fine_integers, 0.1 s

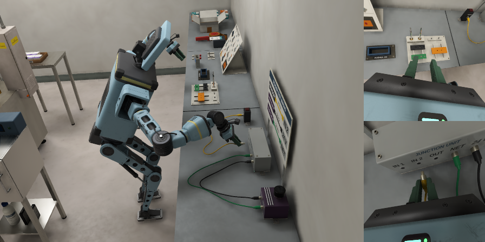R 598 -471 62, 57 -12 -82, -21 -98 -1, 14. L 408 306 254, 60 -31 -74, -46 -89 0, 32. Base. Camera 217 -1784 1163, 5 82 -57, 99 -12 -9
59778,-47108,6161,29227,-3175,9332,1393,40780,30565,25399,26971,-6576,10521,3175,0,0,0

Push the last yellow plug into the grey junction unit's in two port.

60680,-47272,5658,29299,-2804,9435,46,40775,30569,25397,26972,-6576,10521,3175,3,-13,0
